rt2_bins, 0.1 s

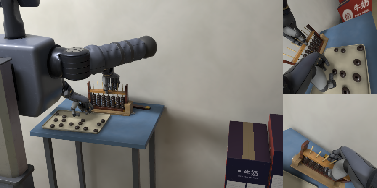R 592 -108 971, 0 10 -100, 100 7 1, 20, tips 15 31 123, 21 65 125, 4 66 124, -12 66 122, -28 64 109. L 437 -31 885, 0 0 -100, -69 73 0, 15, tips 18 -26 106, 17 -68 108, 7 -43 74, -10 -40 66, -21 -39 59. Camera -1049 -842 1707, 87 29 -39, 31 -95 -2

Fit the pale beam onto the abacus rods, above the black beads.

0 128 128 128 128 128 128 242 128 126 129 128 129 129 128 129 129 128 128 128 128 128 128 128 128 128 128 128 128 215 128 128 128 128 128 128 128 128 128 128 128 128 128 128 128
